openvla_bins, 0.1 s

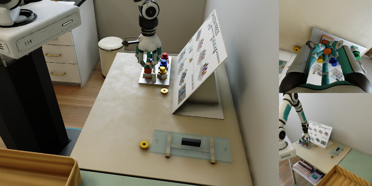R 39 -127 1064, 2 77 64, 66 -49 57, 20, tips 0 -15 145, 19 -7 147, 13 16 147, -12 15 147, -13 -5 144. Base. Camera 1418, -1 -78 -62

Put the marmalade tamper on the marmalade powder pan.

128 129 129 128 128 128 8 128 128 128 128 128 128 128 128 128 128 128 128 128 128 128 128 128 128
